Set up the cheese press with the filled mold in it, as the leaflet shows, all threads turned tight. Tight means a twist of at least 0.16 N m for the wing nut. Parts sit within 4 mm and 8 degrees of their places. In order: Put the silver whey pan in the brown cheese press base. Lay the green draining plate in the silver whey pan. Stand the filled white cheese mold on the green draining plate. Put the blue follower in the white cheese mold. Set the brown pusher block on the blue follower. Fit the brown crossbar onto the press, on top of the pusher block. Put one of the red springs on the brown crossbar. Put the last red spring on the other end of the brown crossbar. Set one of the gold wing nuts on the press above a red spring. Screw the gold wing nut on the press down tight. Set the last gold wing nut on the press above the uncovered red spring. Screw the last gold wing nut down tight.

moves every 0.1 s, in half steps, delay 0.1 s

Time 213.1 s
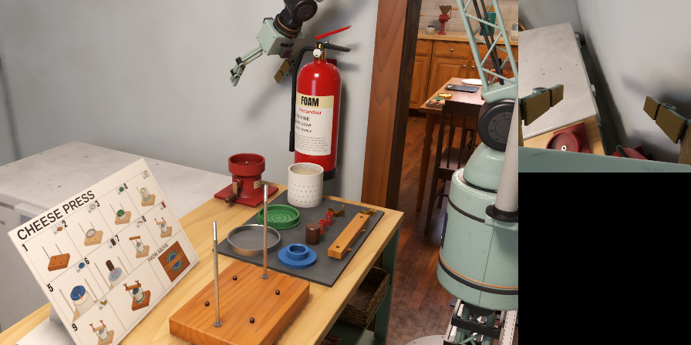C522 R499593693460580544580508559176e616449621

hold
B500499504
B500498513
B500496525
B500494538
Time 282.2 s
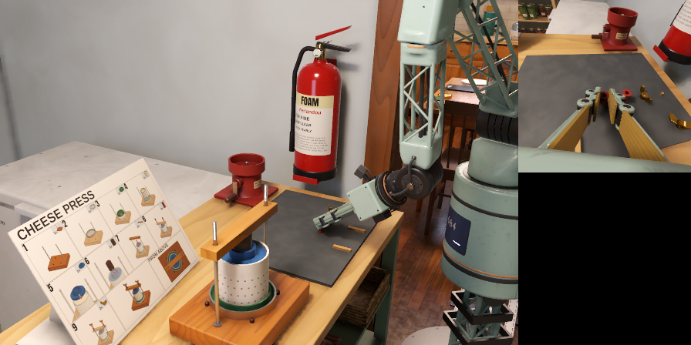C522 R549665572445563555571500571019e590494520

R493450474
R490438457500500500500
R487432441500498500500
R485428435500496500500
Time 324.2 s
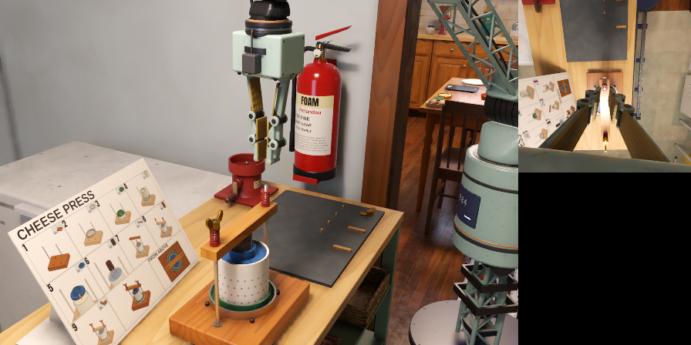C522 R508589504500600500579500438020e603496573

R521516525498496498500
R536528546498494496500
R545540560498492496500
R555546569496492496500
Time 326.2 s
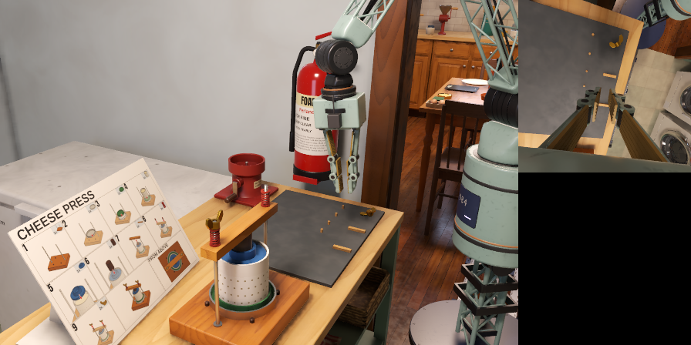C522 R563638574513599493591486461020e622464611

R559550575500492494500
R559550573502492494500
R559550571502492494500
R557548569500492494500
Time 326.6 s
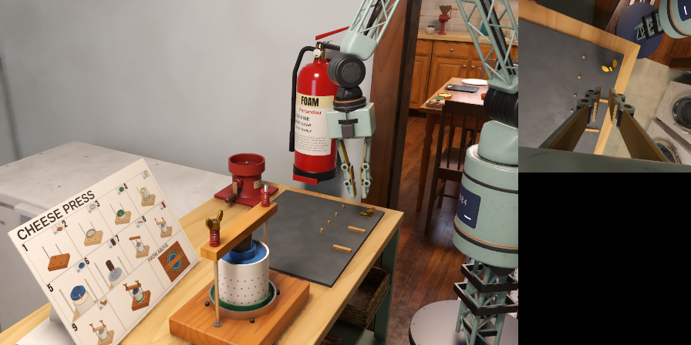C522 R576649591517598493592482466020e618465617

R551542564500492494500
R536530546502492494500
R521518527
R511510513502498498500
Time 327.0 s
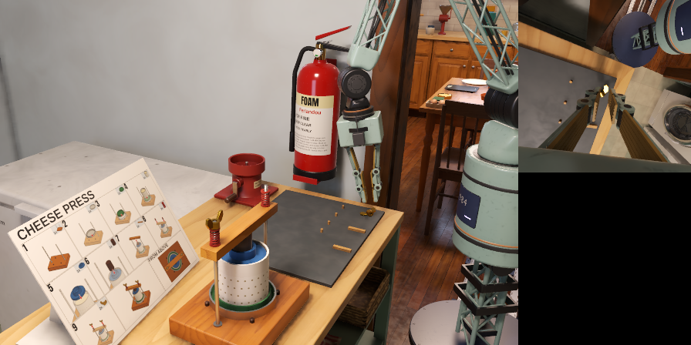C522 R587658604520598492594478472020e613467623

R508504506
R502502502
hold
hold
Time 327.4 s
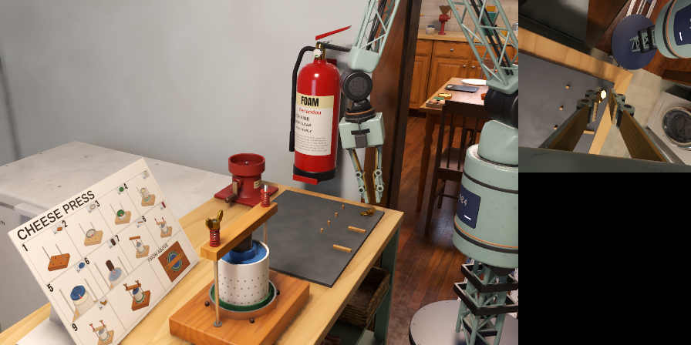C522 R589660606521598493594478473020e612467623

hold
hold
hold
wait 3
R502510500500498500500
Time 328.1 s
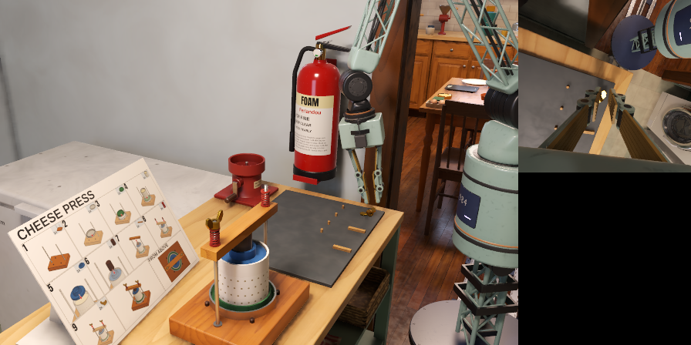C522 R588660606521598493594478473020e612468623

R504520502
R506528502
R508528502
R504524502
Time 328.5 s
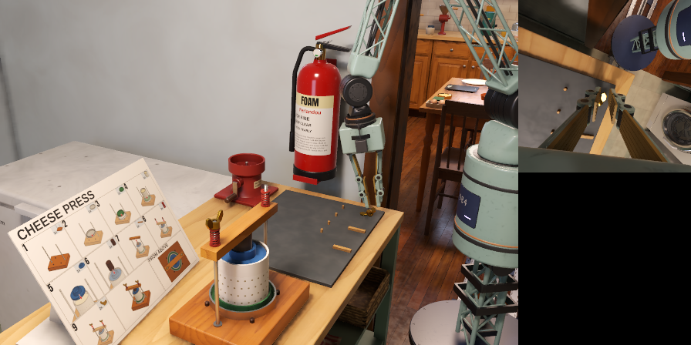C522 R590665606521597494594478474020e609470622

R504514502
R502506500
R500502500
hold
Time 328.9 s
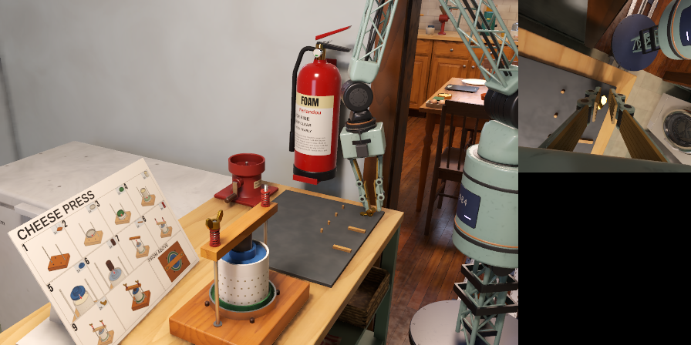C522 R590667607521597494594478473020e606472621

R502500500500500500480
R500500500
hold
hold
hold
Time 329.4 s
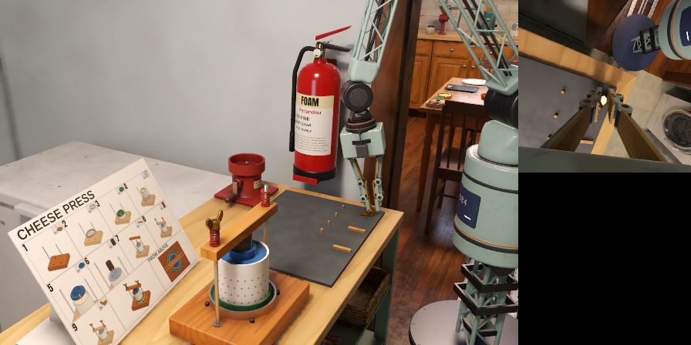C522 R590667607521597494594478473013e606472621

hold
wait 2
R498490498502498500500
R494478492504496502500
R487460481508494508500
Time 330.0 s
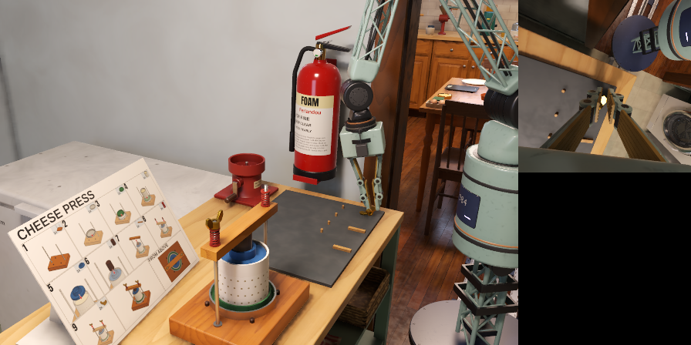C522 R590666606521598495594478474013e607472621

R477446469513492515500
R468436456519488519500
R460432448521484521500
R455434444523484523500
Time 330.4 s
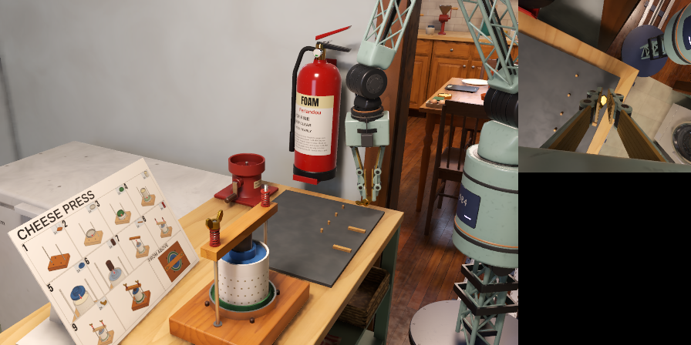C522 R584654599510599506598492480013e620464615

R451440440523484525500
R449448436523482525500
R447452434523482525500
R445454431521484525500
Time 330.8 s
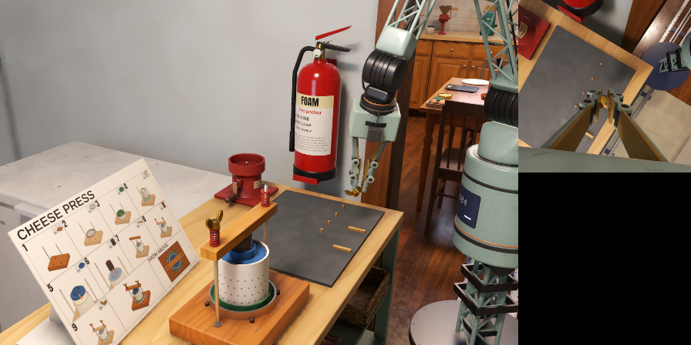C522 R573641585491597523599511493013e634460603

R445456429521484525500
R443458429523482527500
R443460427523482527500
R443462427523484527500
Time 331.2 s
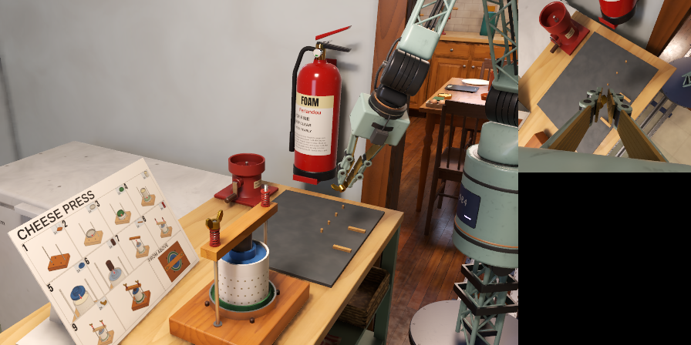C522 R561631570471589536596528508013e639462590

R441462427523482527500
R441464427523482527500
R441464425523482527500
R441466425523482527500
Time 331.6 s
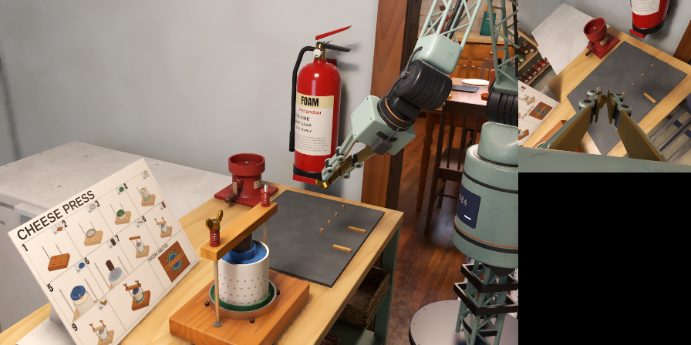C522 R549622554452575545588542525013e640468576

R441464425523482527500
R441466425523480527500
R441466425525480527500
R441466427525480529500
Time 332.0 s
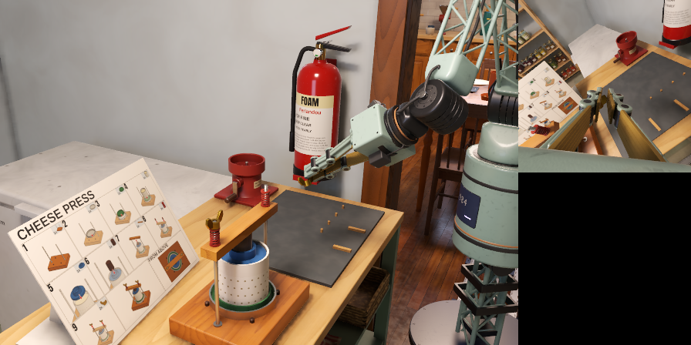C522 R536614537434558549575550542013e640477562

R441466427523480529500
R443466427523480527500
R443466429525480527500
R447468434523482527500
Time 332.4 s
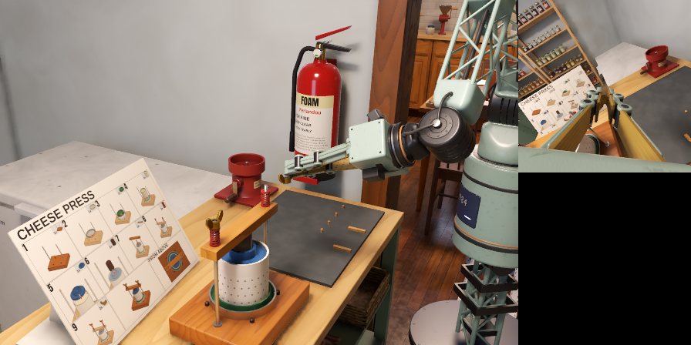C522 R524605520420536547559554560013e638488550

R451472440521484525500
R464480458515486519500
R479488475509490512500
R490494492506494506500
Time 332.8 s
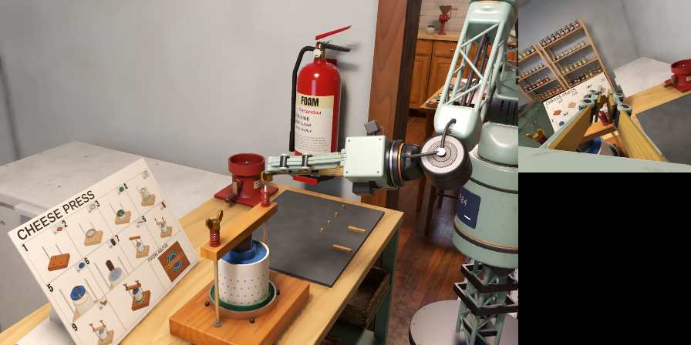C522 R515599508412518543546554571013e634498541

R494500496504496502500
R496502500
hold
hold
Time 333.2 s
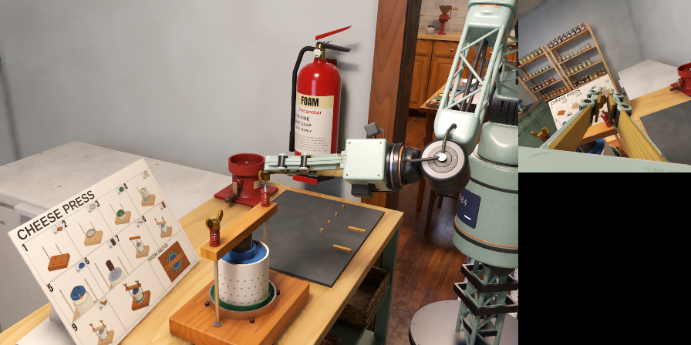C522 R513598507410516541542553573013e634499540

hold
R502502500502500502500
R502506500504500504500
R502510500504500506500
R502514500
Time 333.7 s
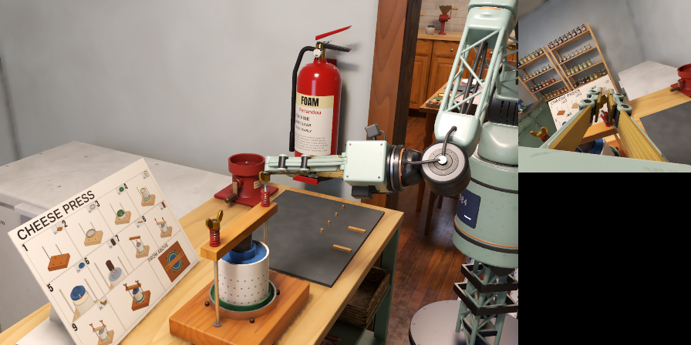C522 R514599507410514541542553574013e634500540

R502516500502500502500
R500516500
R498514500
R500510500500500498510
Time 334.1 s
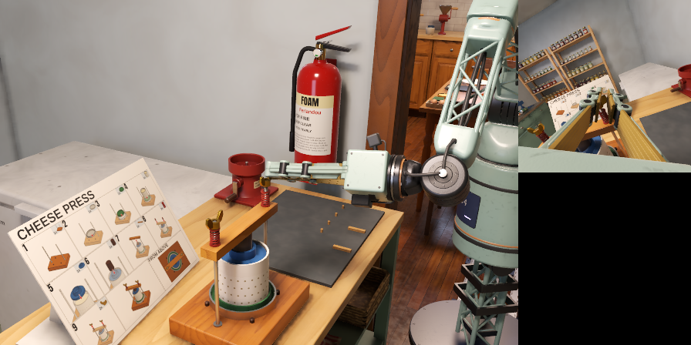C522 R514602507409511541540553575013e633504537

R500504500500500498509
hold
hold
hold
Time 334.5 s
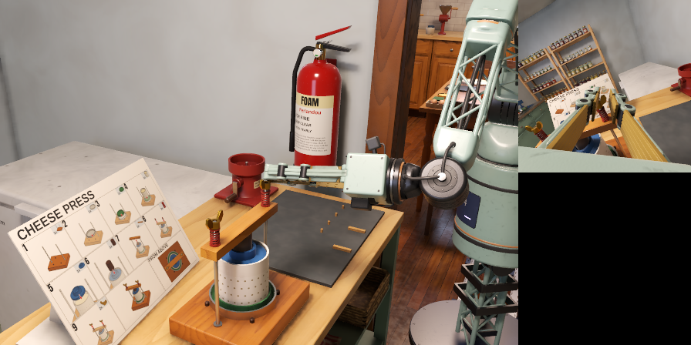C522 R514604507410512541541552575022e632504537

hold
hold
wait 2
R508498496
R516496491498502498497
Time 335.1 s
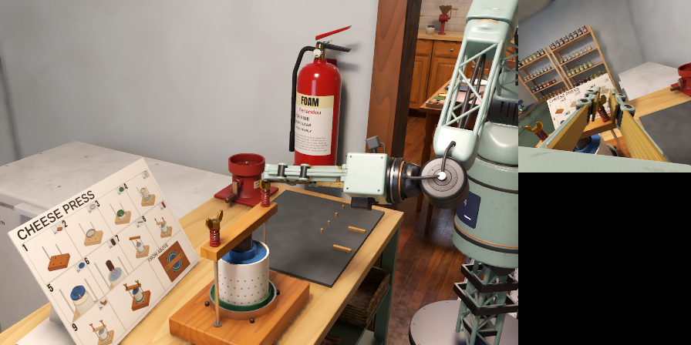C522 R514604507410512541541552575022e632504537

R527490485494502492500
R531486483491502486495
R533482483487502477500
R527482481485504471497
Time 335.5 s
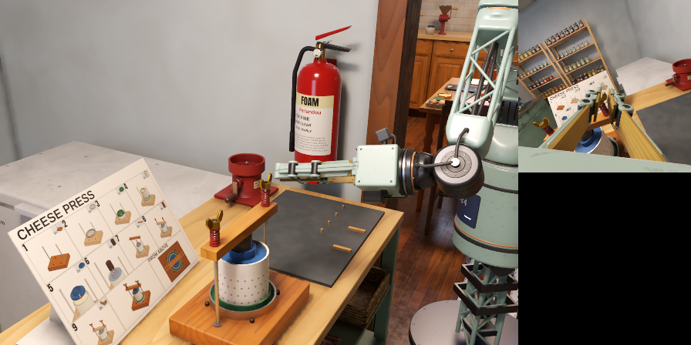C522 R520601504411520541545553572017e637500538

R521482485483504467500
R515486485481502467497
R507488488479502467500
R503490488481502467500
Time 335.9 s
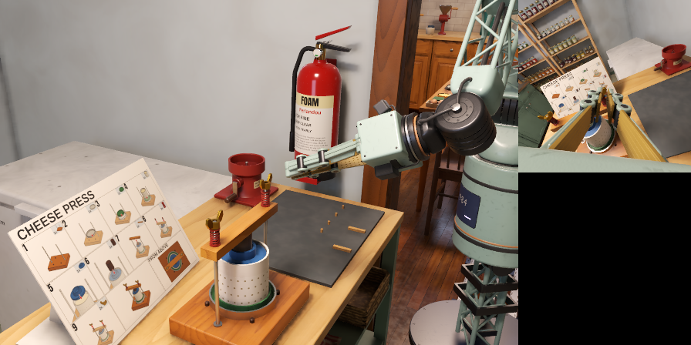C522 R524598501420544539559549564011e641489546

R496494490481502467500
R494496490481502467497
R492496492481502467500
R490498494479502467500
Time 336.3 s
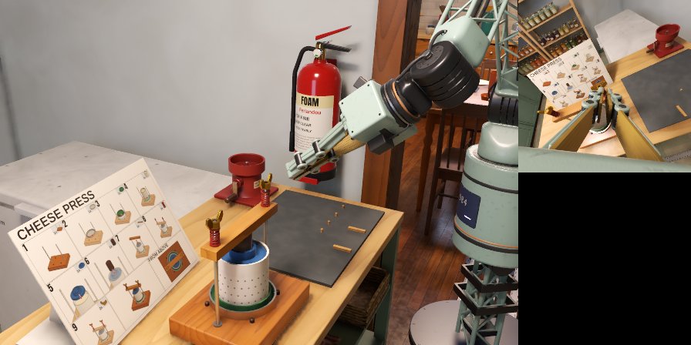C522 R524596498434567534571541557006e640484553

R488500495479502467500
R486502495481502467494
R486504497481502467500
R486506499481502469500
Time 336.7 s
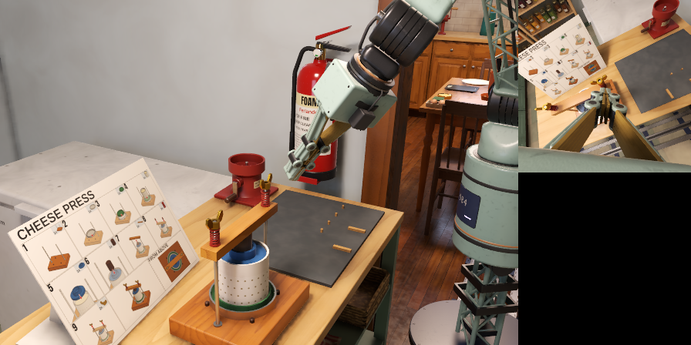C522 R522596496453585525581530551000e633483560

R486508503481502469500
R484512505481502467500
R482514509481504467500
R481516511481504469500
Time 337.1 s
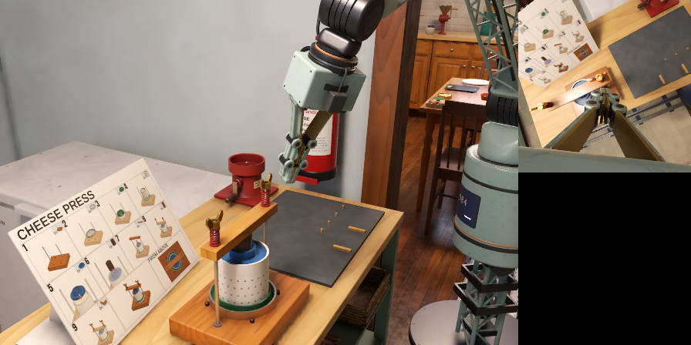C522 R519598496475596514587516546000e623486564

R483518511481502469500
R483518513483502471500
R487516511487502479500
R494512508493502488500
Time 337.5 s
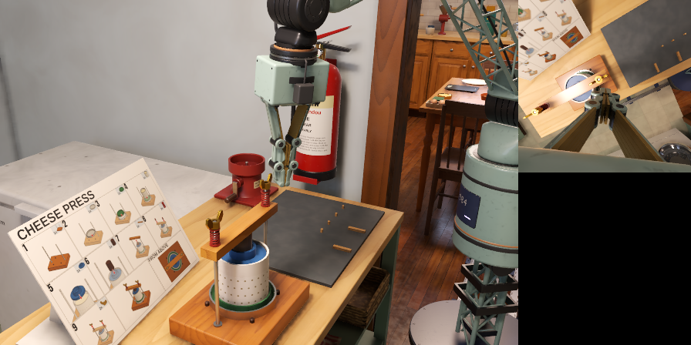C522 R515601498495600503590503543000e610493569

R498504506496500494500
hold
R500502502
hold
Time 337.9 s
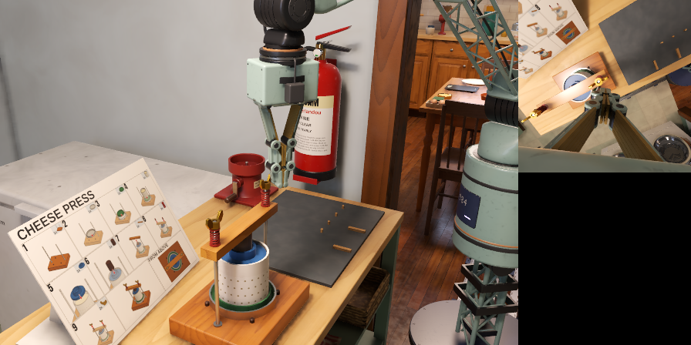C522 R515601499500600500590500543000e606495571

hold
hold
R485500481
R465500466
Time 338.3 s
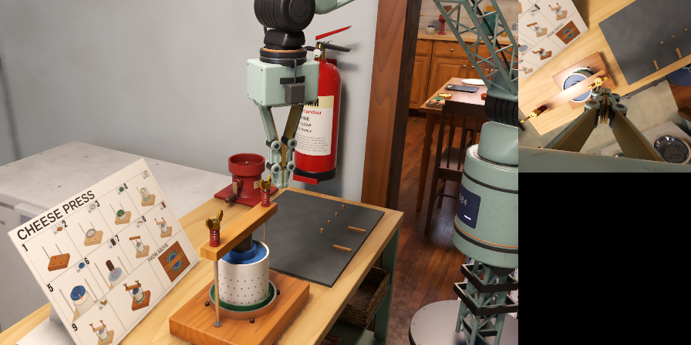C522 R514601499500600500590500543000e606495571

R447504476
R438502501
R441502527
R452502548
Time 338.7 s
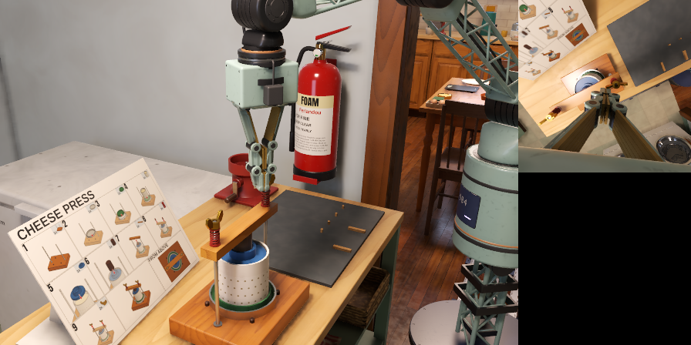C522 R503601496500600501590500543000e598507566

R475500563
R499498570
R525502559
R544500544
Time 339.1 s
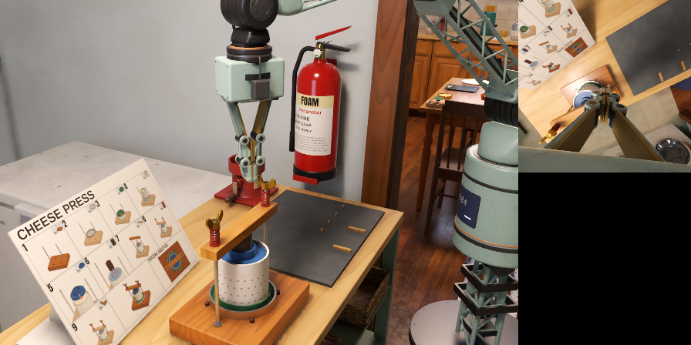C522 R499602509500600500590500543000e596504574

R557496519
R564496497
R557498469502500498500
R544500448
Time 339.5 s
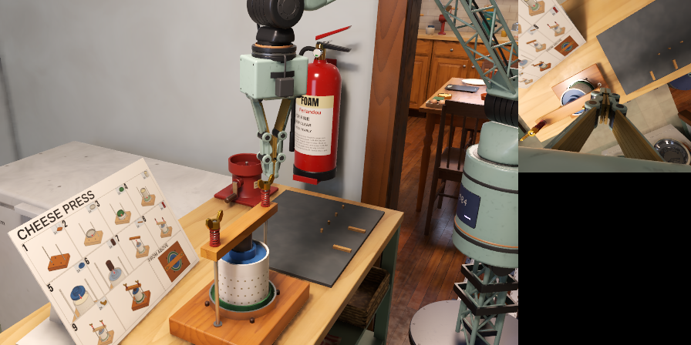C522 R512602512499600499590502543000e605490579

R523502435
R503500432
R475502441
R454504456
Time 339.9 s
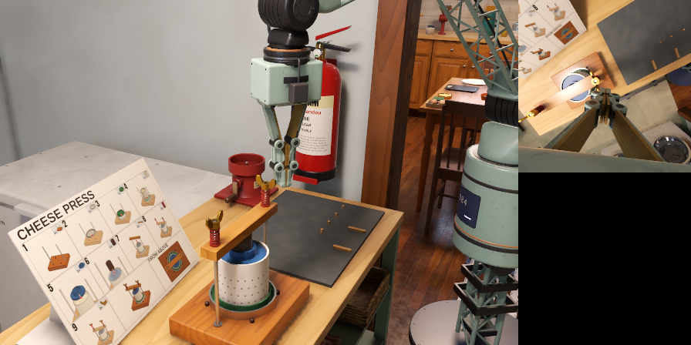C522 R516601498499600500590500543000e607493571

R441504479
R434504503
R439502531
R450502552
